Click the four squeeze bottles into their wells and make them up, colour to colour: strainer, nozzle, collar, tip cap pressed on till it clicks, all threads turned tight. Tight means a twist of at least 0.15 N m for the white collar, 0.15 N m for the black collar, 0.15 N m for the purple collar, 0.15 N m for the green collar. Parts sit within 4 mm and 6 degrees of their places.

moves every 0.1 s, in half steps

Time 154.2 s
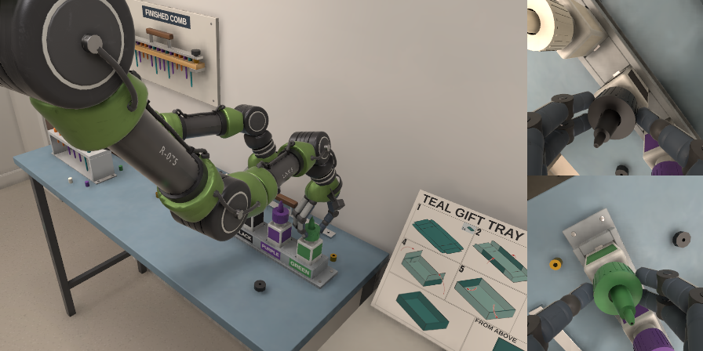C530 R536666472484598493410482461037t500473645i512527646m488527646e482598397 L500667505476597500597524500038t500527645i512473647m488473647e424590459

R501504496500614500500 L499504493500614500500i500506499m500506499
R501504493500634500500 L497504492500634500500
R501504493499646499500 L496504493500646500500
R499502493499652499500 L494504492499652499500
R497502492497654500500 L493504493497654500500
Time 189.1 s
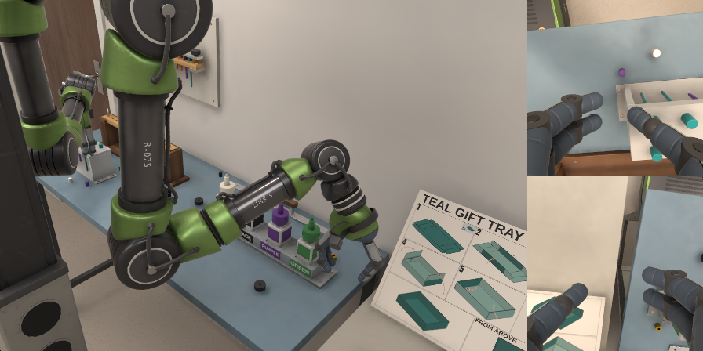C530 R546648415500600500414500550052t500465646i512533646m488534646e455615389 L363667569501600499439501579023t500520645i512480647m488481647e385616470

L469626500501476501500
L482612499501482501500
L490590499501488501500
L494556497
hold
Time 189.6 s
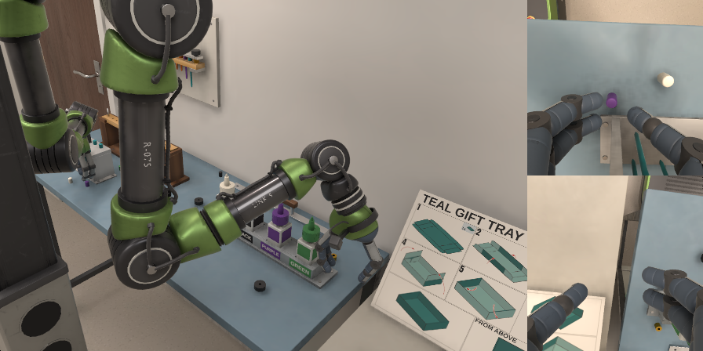C530 R546648415500600500414500550052t500465646i512533646m488534646e455615389 L359688569500600500430500571023t500520645i512480647m488481647e385616473

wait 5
L501500499
hold
hold
hold
L500512500t500496500i500505500m500505500
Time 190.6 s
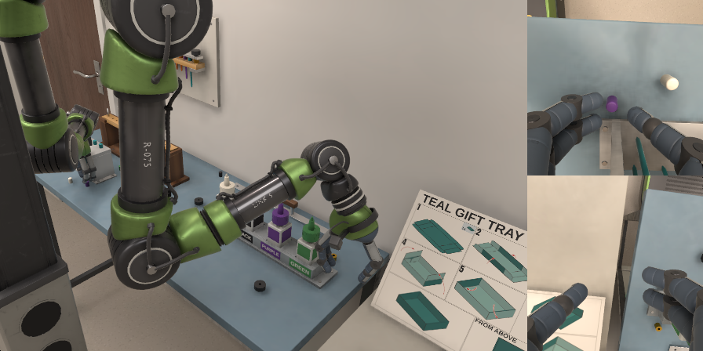C530 R546648415500600500414500550052t500465646i512533646m488534646e455615389 L359689569500600500430500571023t500520645i512480647m488481647e385616473

L500524500m500506500
L501530499t500496501i500506500m500506500
L500526500t500496500i500506499m500506499
L500516500t500495500i500505500
Lt500497499i500502499
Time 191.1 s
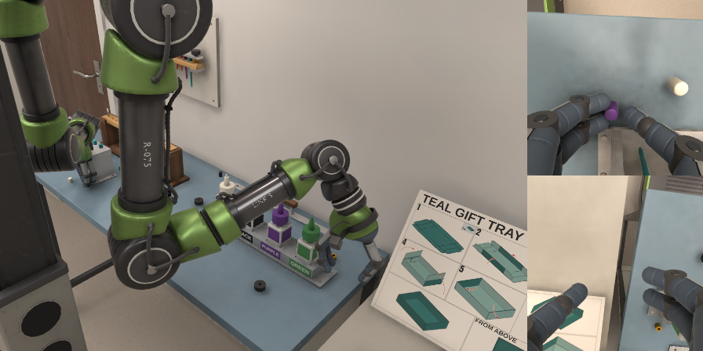C530 R546648415500600500414500550052t500465646i512533646m488534646e455615389 L359694570500600500430500571010t500515646i512488646m488488647e385616475

L500502497t500497499i500502499m500503499
Li500501500m500501500
Lt500497499i500502499m500502499
L500494497i500502500
L501468499
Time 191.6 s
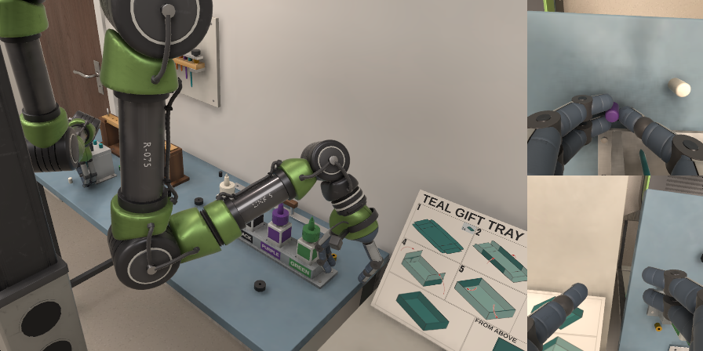C530 R546648415500600500414500550052t500465646i512533646m488534646e455615389 L359694570500600500429500571005t500512645i512489646m488490646e385616475

L504438496m500501500
L513408493
L524392484
L539386477
L555386470
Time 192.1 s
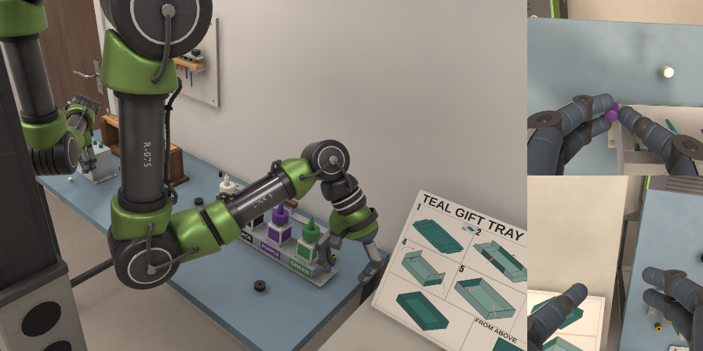C530 R546648415500600500414500550052t500465646i512533646m488534646e455615389 L362678568499600501429499571004t500511645i512490646m488490646e386616470

L573394460
L589402453
L601414445
L613424440
L623436435
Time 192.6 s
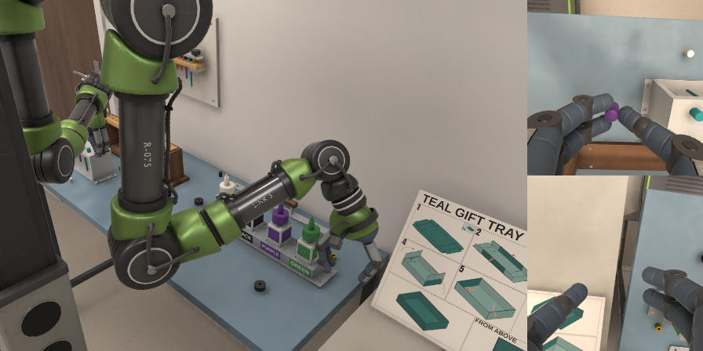C530 R546648415500600500414500550052t500465646i512533646m488534646e455615389 L380659559499600501430499571004t500511645i512490646m488490646e385616461

L628446433
L631456433
L632464431i500502499
L634470430499502499500t500499500
L635476428499506499500
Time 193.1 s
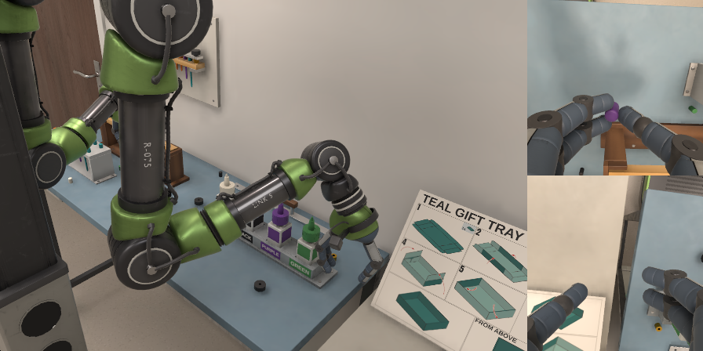C530 R546648415500600500414500550052t500465646i512533646m488534646e455615389 L403651548499600501430499571004t500511645i512490646m488490646e380616459

L638482428499514499500
L639488427499520499500i500501500
L641492428499524499500
L641494428497528497500
L639496430499530499500m500502499
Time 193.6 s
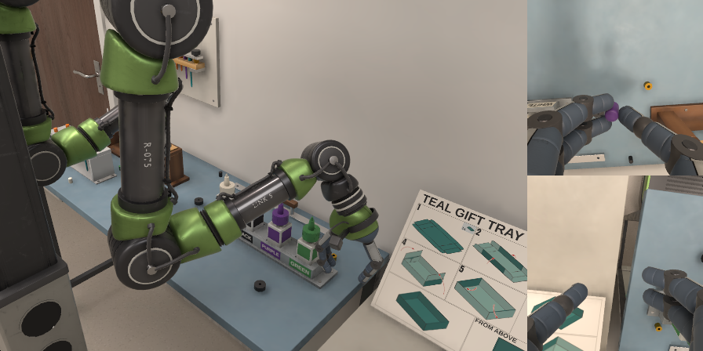C530 R546648415500600500414500550052t500465646i512533646m488534646e455615389 L433647533499600501439499579004t500511645i512490646m488490646e381616465

L638498428499534499500
L639500427499536499500
L639498427499536499500i500502499m500501500
L641498428499538499500
L641498428499538499500
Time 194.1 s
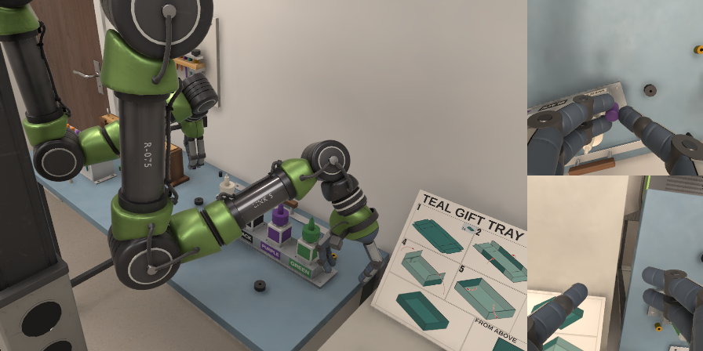C530 R546648415500600500414500550052t500465646i512533646m488534646e455615389 L460647519499600501459499591004t500511645i512490646m488490646e391616471

L641498428499538499500
L639498427499536499500i500501500
L638498428499536499500
L638498428499534499500
L635496428499532499500t500498499
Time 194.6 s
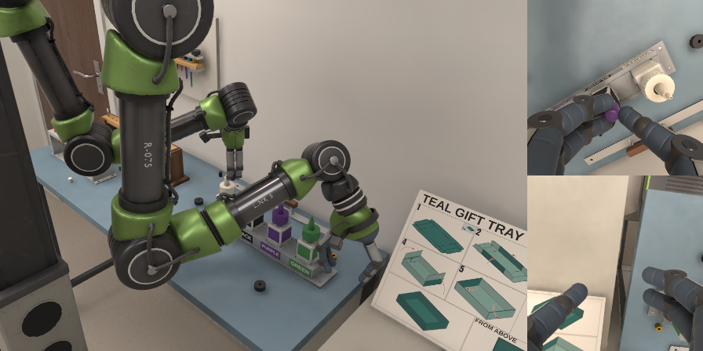C530 R546649415500600500414500550052t500465646i512533646m488534646e455615389 L488647505499600500483499599004t500511645i512490646m488490646e409613473

L635496428499530499500
L632498431499526499500i500502499
L623502435500522497500
L594512450500516497500t500499500
L562520466500510497500
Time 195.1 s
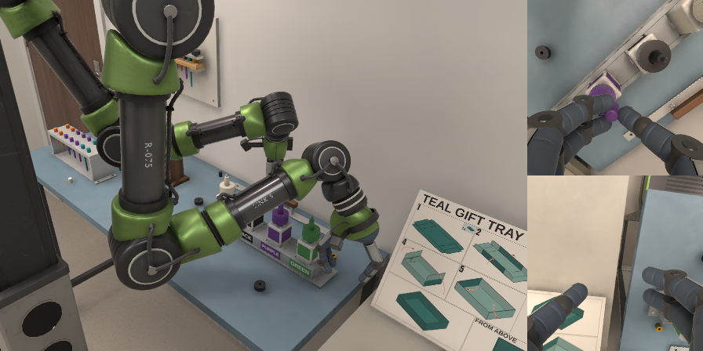C530 R546649415500600500414500550052t500465646i512533646m488534646e455615389 L513647492499600501500499600003t500511645i512490646m488490646e429606471

L531520483
L511512491
L503504497499502499500
hold
L497498500t500498499
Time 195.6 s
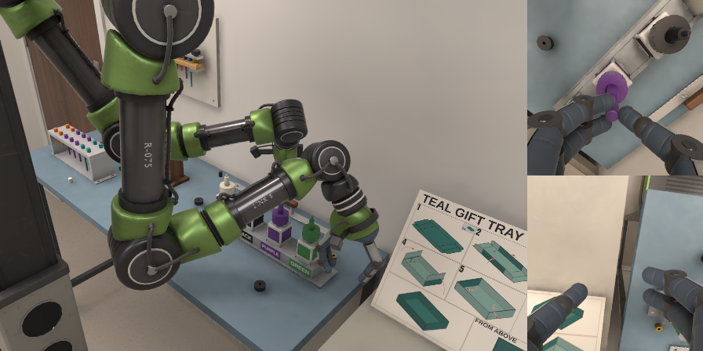C530 R546648415500600500414500550052t500465646i512533646m488534646e455615389 L518650490499600500503500600004t500511645i512491646m488490646e432604470

hold
L494500500499500499500
L494504500494500497500
L492510500
L494518500
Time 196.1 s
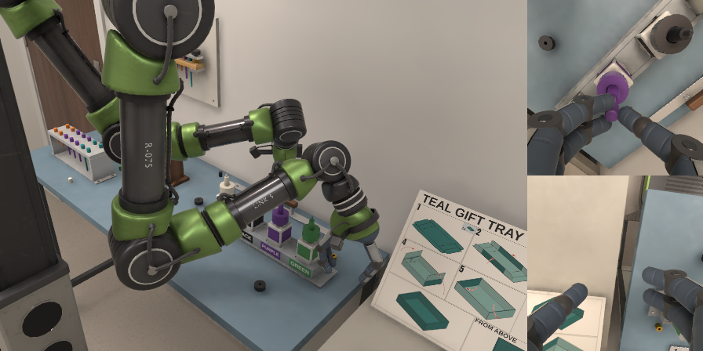C530 R546649415500600500414500550052t500465646i512533646m488534646e455615389 L518651490500600498503502600003t500511645i512491646m488490646e431605470

L494522500
L497520500
L497516500
hold
hold
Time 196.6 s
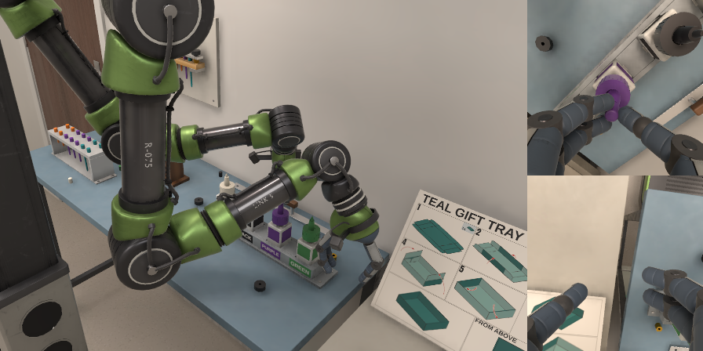C530 R546649415500600500414500550052t500465646i512533646m488534646e455615389 L517655489500600497503503600003t500511645i512491646m488490646e430605470

L497500500
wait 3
Lt500499500i500501500
L497502500
Lt500501500i500499500m500499500
Lt500502500i500498500m500497500
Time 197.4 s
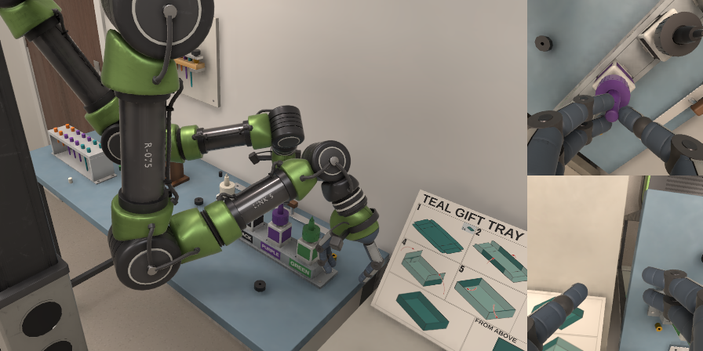C530 R546649415500600500414500550052t500465646i512533646m488534646e455615389 L517655490501600497503503600004t500511645i512490646m488490646e430605470

Lt500504500i500496500m500496500
L497500500500502500500t500505500i500495500m500495500
L499504499501518499500t500513500i500486500m500487500
L497508497503536500500t500520501i500480501m500480501
L496510496503546500500t500526501i500474501m500474501
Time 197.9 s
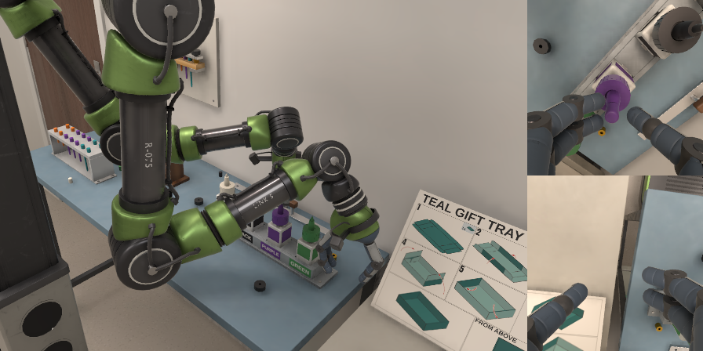C530 R546649415500600500414500550052t500465646i512533646m488534646e455615389 L518656489500600498510502599028t500523645i512479646m488479646e429606470

L494512497503548500500i500480500
L497512497501552499500i500487500m500487500
L497518497501556499500
L496536499501554499500
L496558499501544499500
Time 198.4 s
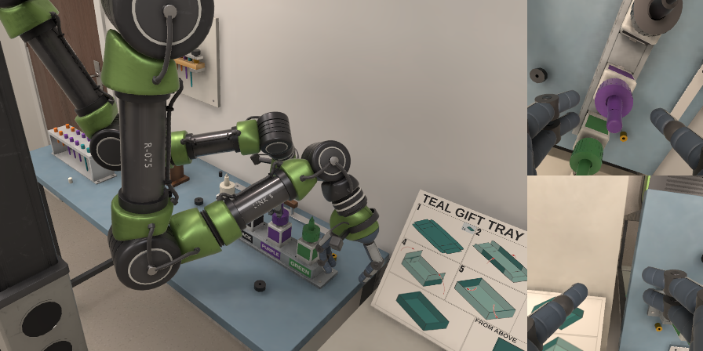C530 R546649415500600500414500550052t500465646i512533646m488534646e455615389 L517659489500600499545501590067t500543646i512459647m488459647e423608470

L496580499501528499500
L497590500
L497580500
L497562500
L496540499
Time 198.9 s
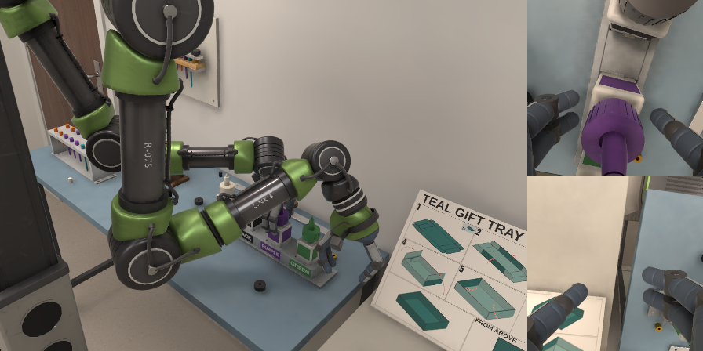C530 R546649415500600500414500550052t500465646i512533646m488534646e455615389 L517673489500600500555500583067t500543646i512458647m488458647e422609470

L496526499
L494518500
L493516499
L492520500
L490524499
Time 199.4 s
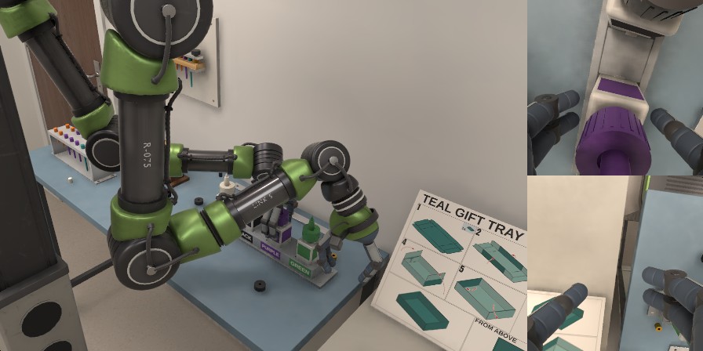C530 R546648415500600500414500550052t500465646i512533646m488534646e455615389 L517677489501600500555500583067t500543646i512458647m488458647e422609470

L490530499
L489532500
hold
L489530500
L490520499
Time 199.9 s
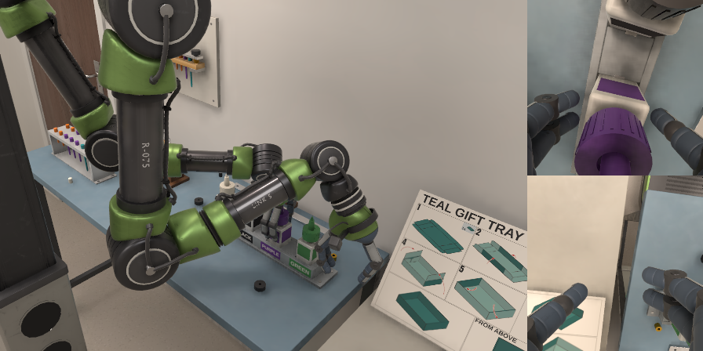C530 R546648415500600500414500550052t500465646i512533646m488534646e455615389 L517678489502600500555499583067t500543646i512458647m488458647e422609471

L492508500
L494492500
L497476500
L497464500
L497456500
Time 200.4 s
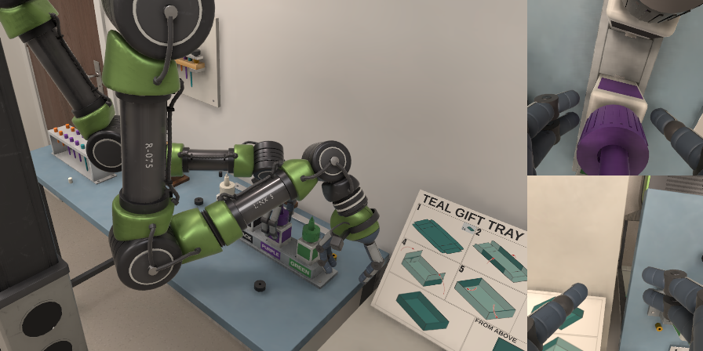C530 R546649415499600500414500550052t500465646i512533646m488534646e455616389 L517676489500600500555500583067t500543646i512458647m488458647e422609470

L496466499
L496480499
hold
hold
hold
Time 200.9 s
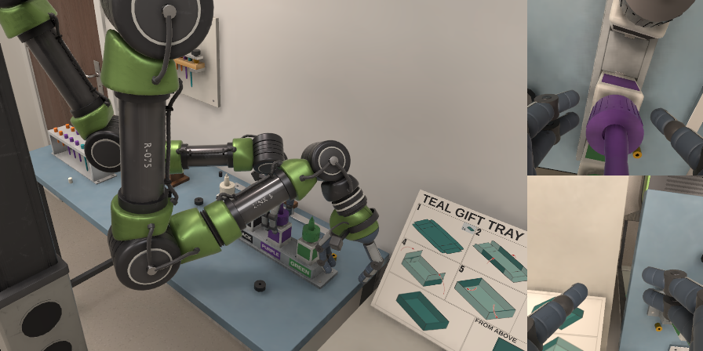C530 R546648415500600500414500550052t500465646i512533646m488534646e455615389 L517671489500600500555500583067t500543646i512458647m488458647e421609470

hold
hold
hold
L496498501
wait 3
L497468500t500496500i500504500m500504500
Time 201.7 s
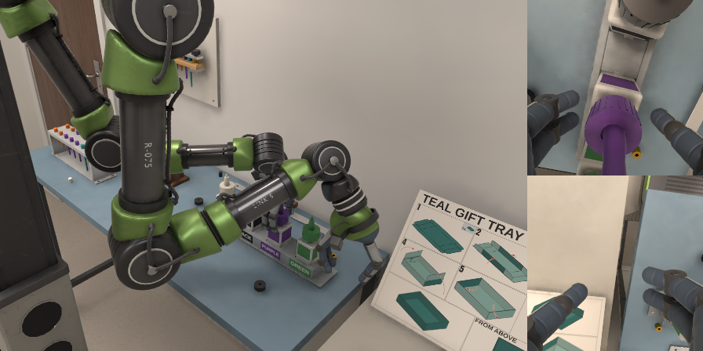C530 R546649415500600500414500550052t500465646i512533646m488534646e455615389 L517671489500600500555500583067t500543646i512458647m488458647e421609470

L496436501t500488500i500512500m500512500
L492404509500496500500
L485394521500492500500t500488500i500512500m500512500
L474404550499486499500t500487500i500513500m500513500
L460424578497482497500t500497499i500502499m500502499
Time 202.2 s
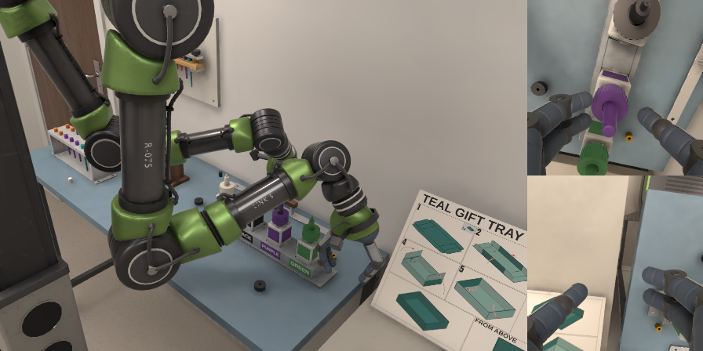C530 R546649415500600500414500550052t500465646i512533646m488534646e455615389 L516656492501600500552500585039t500528646i512472647m488472647e420610471

L446452606497476497500t500495499i500504499m500504499
L437476626499472496500t500496500i500505500m500505500
L432496635499468496500t500495499i500504499m500505499
L430510639499464496500i500503500
L430518639499462493500t500499500m500501500
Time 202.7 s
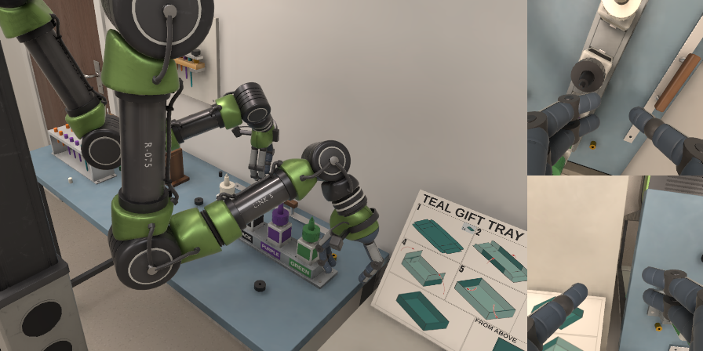C530 R546648415500600500414500550052t500465646i512533646m488534646e455615389 L504650515504600498535501594026t500521645i512479646m488479646e415611477

L430524639500460494500t500498500i500502500m500502500
L429526638500458494500t500500501i500502501m500501501
L429526638500456494500t500498500i500502500m500501500
L430526639501456493500t500500501
L432530638501456493500
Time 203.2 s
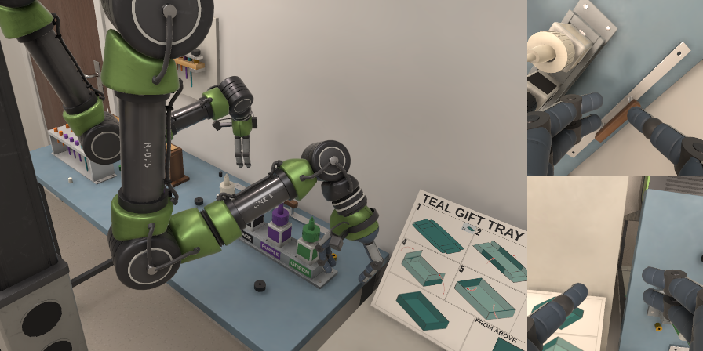C530 R546648415500600500414500550052t500465646i512533646m488534646e455615389 L491656543508600498507501600023t500520645i512480646m488480646e411612483

L432534635501458493500t500501500
L432538635501458493500
L432544632501460493500
L435552629504462493500
L437566624503464494500
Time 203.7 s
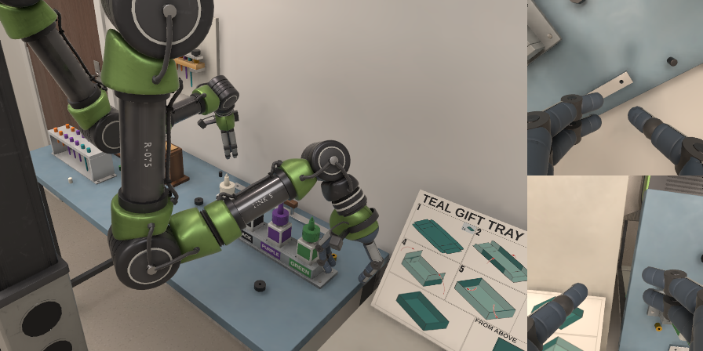C530 R546648415500600500414500550052t500465646i512533646m488534646e455615389 L480662567513599501482501598023t500521645i512481646m488480646e411610493

L441578616504466496500
L450592599504470496500
L460604578504474496500
L472600551503480497500
L482586527
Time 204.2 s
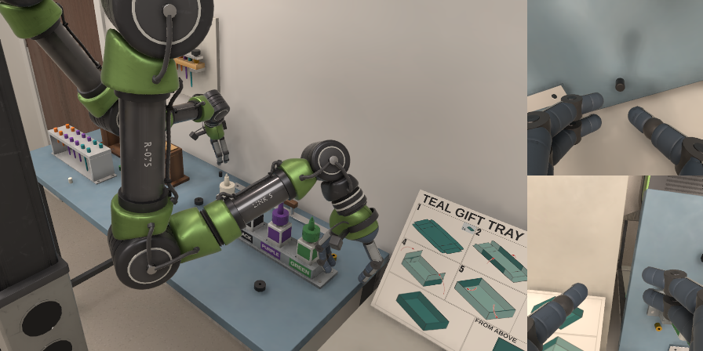C530 R546648415500600500414500550052t500465646i512533646m488534646e455615389 L469682589515599506460501592024t500521645i512481646m488480646e415604505

L493556510501494499500
hold
hold
L499500499
hold
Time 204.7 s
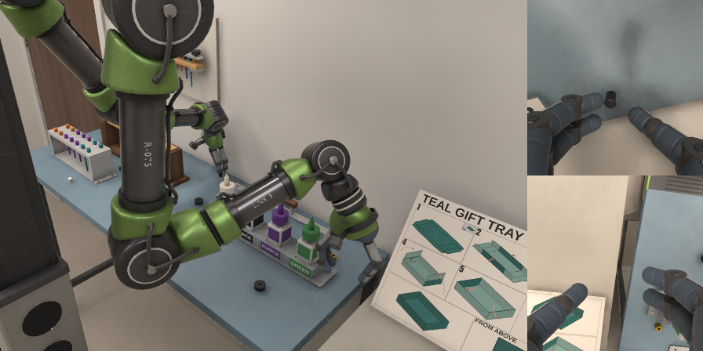C530 R546648415500600500414500550052t500465646i512533646m488534646e455615389 L468689591516598507458500591024t500521645i512481646m488480646e417602508

hold
L500512497t500495500i500504500m500508500
L501524496m500509500
L501530493m500504500
L500526494t500495500i500504500m500505500
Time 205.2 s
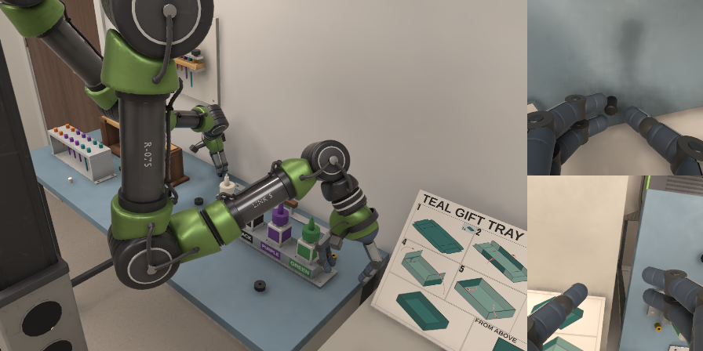C530 R546648415500600500414500550052t500465646i512533646m488534646e455615389 L469693590516598507458500591014t500516645i512484646m488487646e418601509

L499518496t500495500i500504500
Li500504500
Lt500499500i500501500m500501500
Lt500497499i500502500m500503499
hold
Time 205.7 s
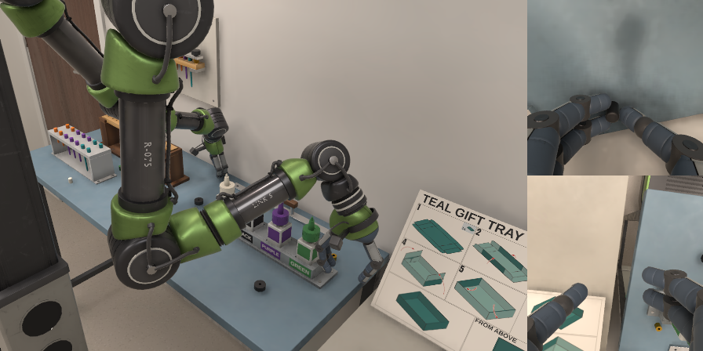C530 R546648415500600500414500550052t500465646i512533646m488534646e455615389 L469694590516598507458500591006t500512645i512488646m488489646e419600510

L500494497
L501476490500502500500
L507452479500506500500m500503499
L515432450500512500500
L525422421500518500500i500501499
